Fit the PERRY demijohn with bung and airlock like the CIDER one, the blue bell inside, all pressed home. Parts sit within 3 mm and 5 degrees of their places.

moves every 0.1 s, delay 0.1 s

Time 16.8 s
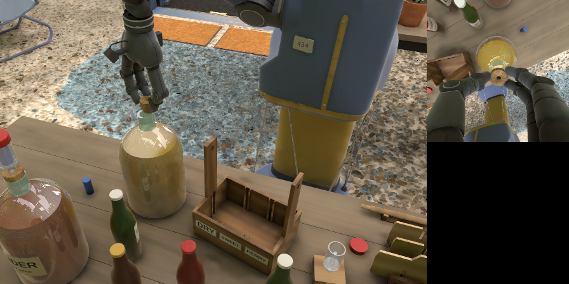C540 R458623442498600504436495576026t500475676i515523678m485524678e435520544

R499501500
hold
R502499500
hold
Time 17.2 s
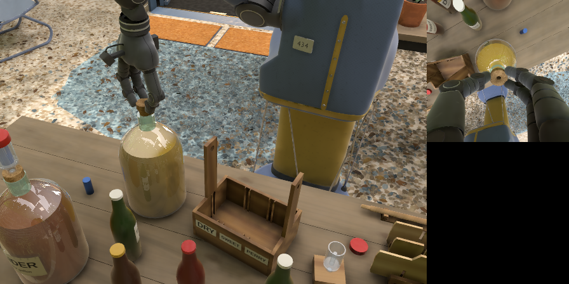C540 R457624441497600504436495576026t500475676i515523678m485524678e434521543

hold
hold
R502498500
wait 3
R501499501
R501501502
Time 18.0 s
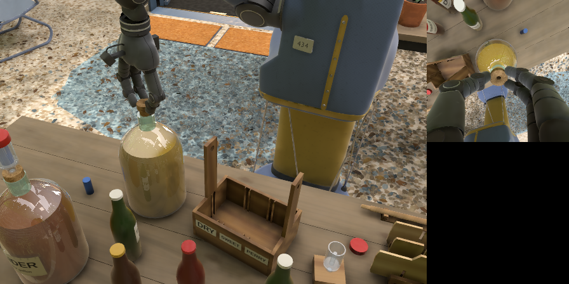C540 R457624441497600504436495576026t500475676i515523678m485524678e434520543

R501504502
R501505501
R501504500
R502504500
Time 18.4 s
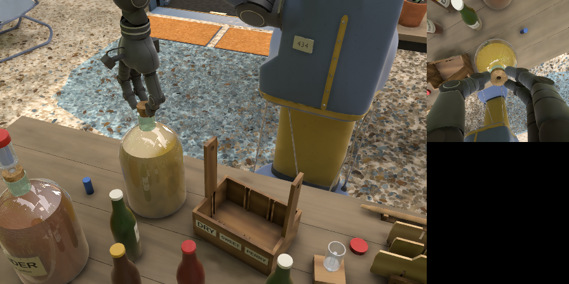C540 R457626441497600504436495576026t500475676i515523678m485524678e433521543

R502504501
R502504501
R501504501
R501504501
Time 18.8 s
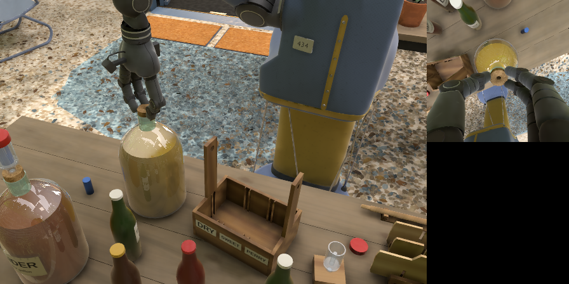C540 R457628441497600504436495577026t500475676i515523678m485524678e433523543

R502504501
R502505501
R501498500
hold
